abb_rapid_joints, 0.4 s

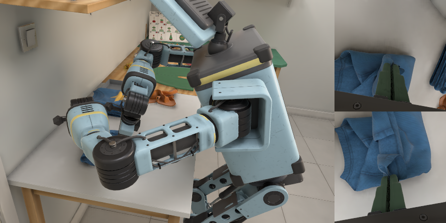R joints 125 -12 -105 89 79 -93 90, 440 89 95, 34 -26 -90, 14 -93 33, 2. L joints 107 41 -85 98 84 -56 -112, 578 110 94, 25 -47 -85, 14 -85 51, 2. Torso joints 372. Base. Camera 182 898 691, 9 -87 -49, -98 -15 9
T_ROB_R: MoveAbsJ [124.8,-12.2,-105.1,88.9,78.6,-93.2,89.9], vmax, fine, tool0;
T_ROB_R: g_MoveTo 2.4;
T_ROB_L: MoveAbsJ [107.2,41.3,-85.4,98.5,83.7,-55.8,-111.9], vmax, fine, tool0;
T_ROB_L: g_MoveTo 2.3;
Set_torso [372.1];
Set_base [0.0,0.0,0.0];

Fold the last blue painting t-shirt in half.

T_ROB_R: MoveAbsJ [118.6,-15.2,-105.8,83.8,73.6,-92.6,89.2], vmax, fine, tool0;
T_ROB_R: g_MoveTo 0.0;
T_ROB_L: MoveAbsJ [104.1,43.9,-87.6,97.9,83.2,-51.0,-115.4], vmax, fine, tool0;
T_ROB_L: g_MoveTo 0.6;
